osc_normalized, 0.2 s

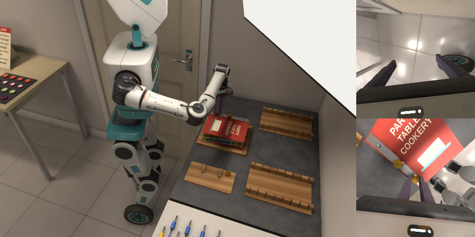R 463 5 917, 0 0 -100, -94 -33 1, 23. L -180 325 394, -34 0 -94, 94 3 -34, 128. Base. Camera 359 -1116 1860, -7 74 -67, 100 8 -2

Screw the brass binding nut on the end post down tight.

[0.000, 0.003, -0.002, -0.015, -0.004, -0.523, 0.40, 0.000, 0.000, 0.000, 0.000, 0.000, 0.000, -1.00, 0.000, 0.000, 0.000]
